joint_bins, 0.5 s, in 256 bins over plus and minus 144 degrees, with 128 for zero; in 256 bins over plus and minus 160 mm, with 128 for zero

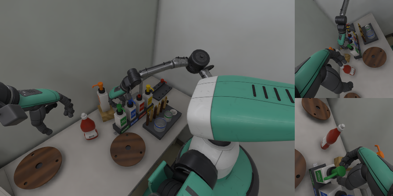R joints 130 21 -111 93 96 -54 31, 542 41 232, 1 -12 -99, 76 64 -7, 25, tips 14 23 124, 24 64 125, 7 62 125, -10 43 56, -22 42 51. L joints 148 66 -99 79 134 -102 -40, 431 329 462, 0 0 -100, -35 94 0, 53, tips 16 -13 125, 24 -81 126, 7 -81 126, -10 -40 66, -21 -39 60. Torso joints 208. Base. Camera 97 348 800, 45 -57 -69, -74 -67 7

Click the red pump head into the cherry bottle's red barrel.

134 134 125 131 127 124 136 113 129 123 128 128 137 128 128 139 128 128 126 133 128 126 132 128 128 128 128 128 128 128 143 128 128 128 128 128 128 128 128 128 128 128 128 128 128 128 129 128 128 128
